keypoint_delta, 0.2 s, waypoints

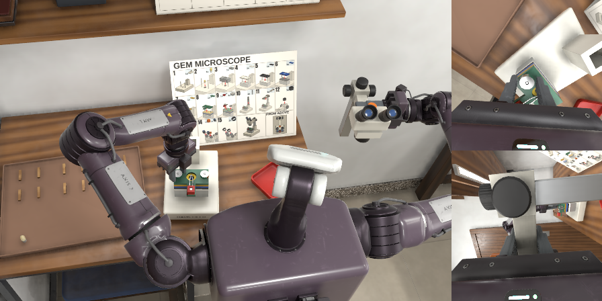R 416 1058 927, -100 0 -2, 0 100 0, 30. L -87 1266 841, 0 100 0, 67 0 74, 33. Base. Camera 1404, 4 81 59, 100 -4 0

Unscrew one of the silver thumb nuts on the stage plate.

R500497499500529501499470501 L499500498475499480525499524 B500500500
